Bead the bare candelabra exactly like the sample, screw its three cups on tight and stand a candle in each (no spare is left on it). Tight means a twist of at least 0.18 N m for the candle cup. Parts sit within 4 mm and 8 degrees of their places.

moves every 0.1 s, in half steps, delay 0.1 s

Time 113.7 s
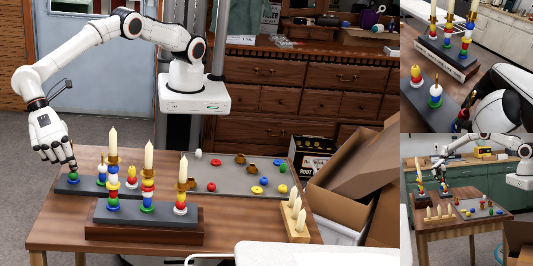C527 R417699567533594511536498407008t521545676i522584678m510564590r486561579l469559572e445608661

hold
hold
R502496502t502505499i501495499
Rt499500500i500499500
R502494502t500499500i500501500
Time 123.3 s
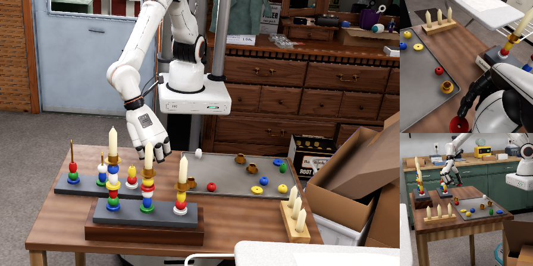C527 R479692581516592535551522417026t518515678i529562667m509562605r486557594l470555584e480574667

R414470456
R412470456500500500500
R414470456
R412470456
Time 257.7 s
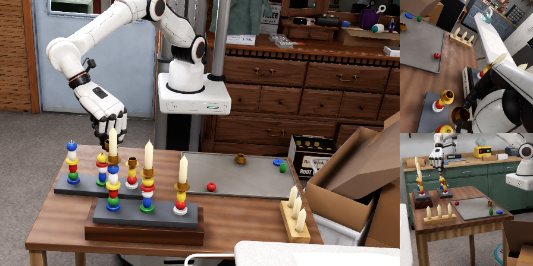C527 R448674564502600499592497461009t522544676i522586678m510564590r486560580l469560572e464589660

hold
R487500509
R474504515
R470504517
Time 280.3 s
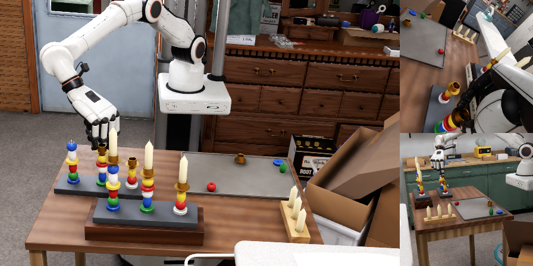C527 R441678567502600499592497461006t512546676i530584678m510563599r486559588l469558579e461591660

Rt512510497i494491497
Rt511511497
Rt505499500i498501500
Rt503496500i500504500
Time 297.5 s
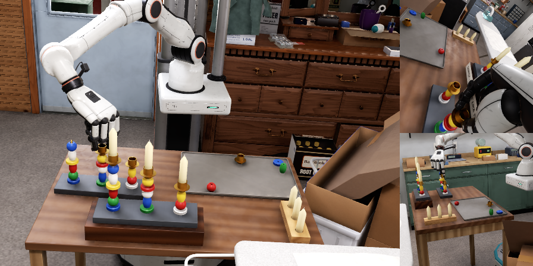C527 R441679568502600499592497461000t506550676i536580678m510563599r486559588l469558579e461591660

Rt513506498i493494497
Rt513508497i492493496
Rt513509497i493492497
Rt512510497i495490497
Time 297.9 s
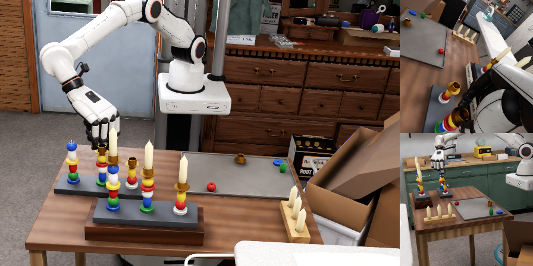C527 R441679567502600499592497461007t514545676i527585678m510563599r486559588l469558579e461591660

hold
Rt503498500i498502500
Rt501495499i499505499
Rt498496499i501504499
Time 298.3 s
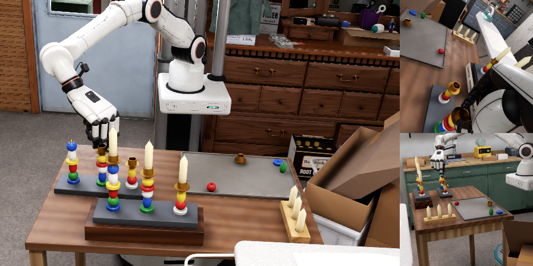C527 R441679568502600499592497461012t521542676i522589678m510563599r486559588l469558579e461591660

Rt492498500i507501500
R502498502t486504500i514497500
Rt484508500i516492500
Rt489510500i511491500
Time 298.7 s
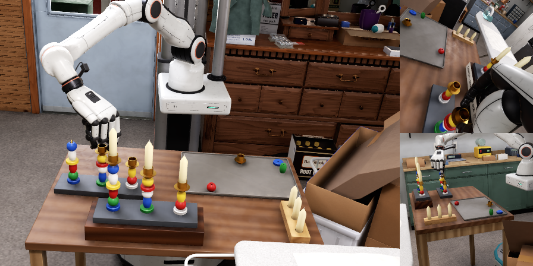C527 R441679568502600499592497461012t510542676i533589678m510563599r486559588l469558579e461591660

Rt497510500i502491499
Rt505511499i496490498
Rt509511499i494489497
Rt510506499i495493498
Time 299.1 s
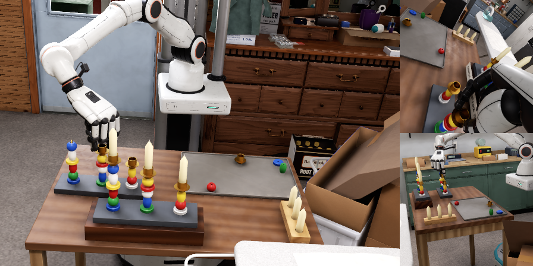C527 R441679568502600499592497461000t504552676i538579677m510563599r486559588l469558579e461591660

hold
Rt511505499i495494497
Rt511506498i494494497
Rt512507498i493494497
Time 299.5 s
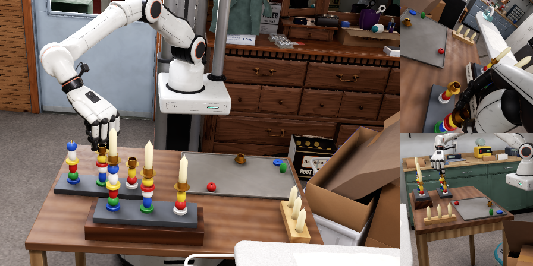C527 R441679567502600499592497461001t507549676i535581678m510563599r486559588l469558579e461591660

Rt513507498i493493497
Rt513509497i493492496
Rt512510497i494491497
Rt510511497
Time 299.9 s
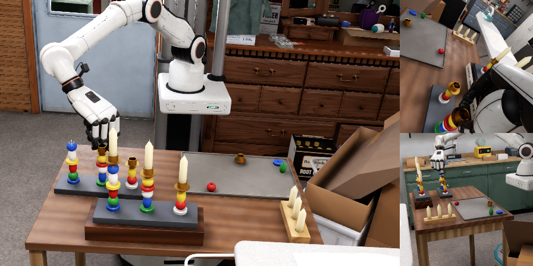C527 R441679567502600499592497461008t515545676i526586678m510563599r486559588l469558579e461591660

Rt505499500i498501500
Rt502496499i499504499
Rt501495499i500504499
Rt495497500i505502500
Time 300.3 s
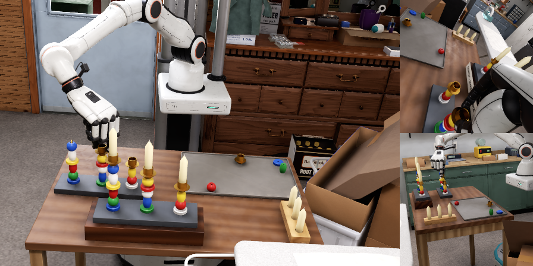C527 R441679568502600499592497461013t521542676i522589678m510563599r486559588l469558579e461591660

Rt488501500i511499500
Rt483507500i515494500
Rt485510500i514492500
Rt494510500i507491500
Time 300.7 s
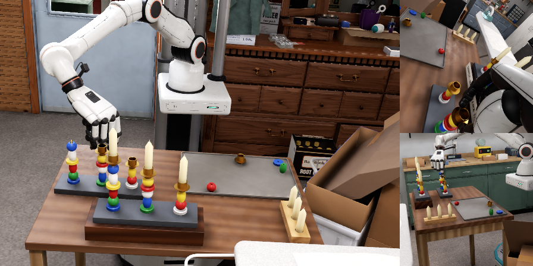C527 R441679568502600499592497461007t504545676i538586678m510563599r486559588l469558579e461591660

Rt503510499i499490498
Rt509511499i494488497
Rt510507500i494492498
Rt510506500
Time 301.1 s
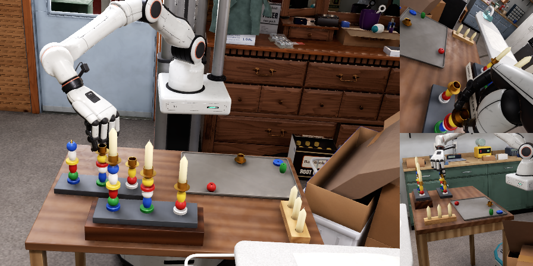C527 R441679568502600499592497461000t504552676i538578677m510563599r486559588l469558579e461591660

Rt510506499i495494497
Rt511506498i494494497
Rt512506498i493494497
Rt513507498i493494497
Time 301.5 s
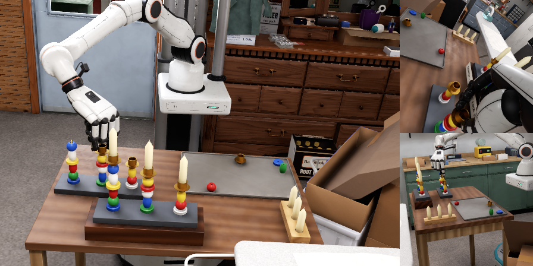C527 R441679568502600499592497461002t508549676i534582678m510563599r486559588l469558579e461591660

Rt513508497i493493496
Rt512510496i494491496
Rt511511497i495490497
Rt505500500i496500500
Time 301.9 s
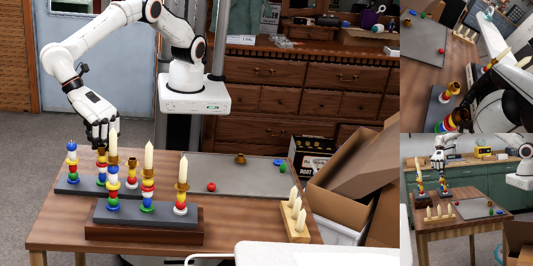C527 R441679567502600499592497461009t518544676i524586678m510563599r486559588l469558579e461591660

Rt503497500i498503500
Rt501496499i500504499
Rt498497499i503503499
Rt491500500i509500500
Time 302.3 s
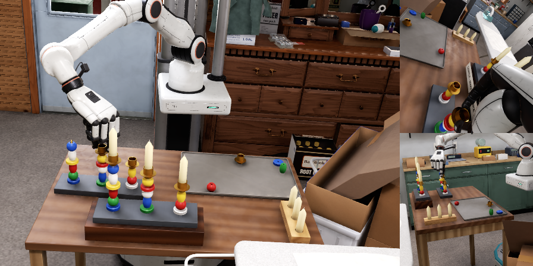C527 R441679568502600499592497461014t521541676i523590677m510563599r486559588l469558579e461591660

Rt485504500i515496500
Rt483508500i515492500
Rt490509500i509492500
Rt499510500i501491499
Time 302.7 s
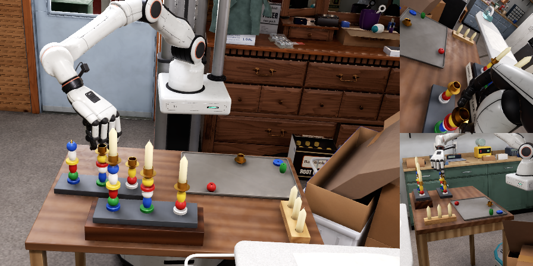C527 R441679568502600499592497461005t502547676i540584678m510563599r486559588l469558579e461591660

Rt507511499i495489498
Rt509511499i494489497
Rt510506499i496493498
Ri496494497
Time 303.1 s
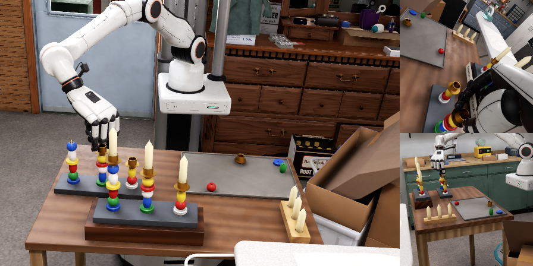C527 R441679568502600499592497461000t504552676i537579678m510563599r486559588l469558579e461591660

Rt511505499i495494498
Rt512506498i494494497
Rt513506498i493494497
Rt513507497i492493496
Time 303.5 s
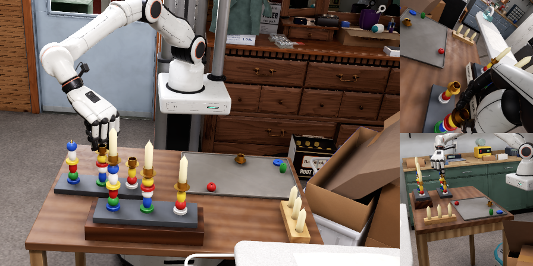C527 R441679567502600499592497461004t510547676i532583678m510563599r486559588l469558579e461591660

Rt513509497i493492497
Rt512510497i495491497
Ri497490497
Rt504499500i497502500
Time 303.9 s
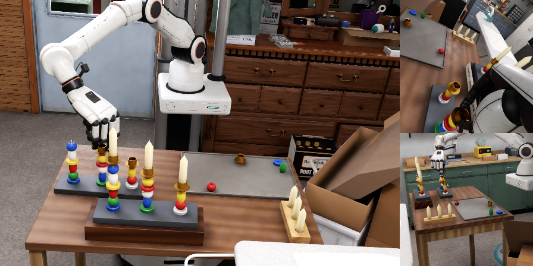C527 R441679567502600499592497461009t519544676i524586678m510563599r486559588l469558579e461591660

Rt502496500i499505500
Rt500496500i501504500
Rt493498500i506502500
Rt486502500i512497500
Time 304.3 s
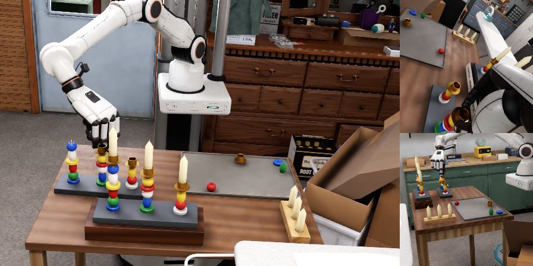C527 R441679568502600499592497461015t519541676i524591678m510563599r486559588l469558579e461591660

Rt483507500i516493500
Rt487509499i512491499
Rt496510499i505491499
Rt504511499i497490498
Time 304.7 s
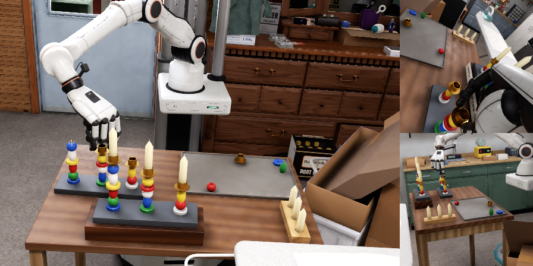C527 R441679568502600499592497461004t502548676i540583678m510563599r486559588l469558579e461591660

Rt509511499i494489497
Rt510507500i495493498
Ri495494498
Rt511505499
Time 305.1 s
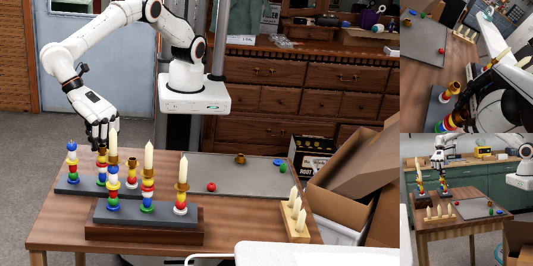C527 R441679568502600499592497461000t506551676i537580678m510563599r486559588l469558579e461591660

Rt511506498i494494497
Rt512506498i493494497
Rt513507497i492494496
Rt513508497i493492496
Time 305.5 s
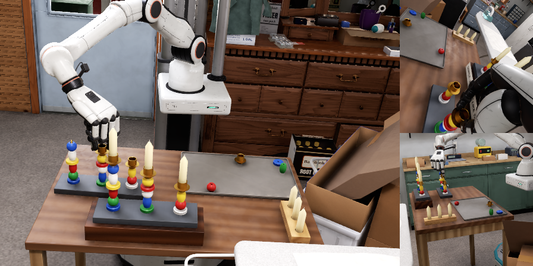C527 R441679568502600499592497461006t511547676i530584678m510563599r486559588l469558579e461591660

Rt513510497i495491497
R500498502t511511497i496490497
Rt505499500i496501500
Rt502496500i498503500
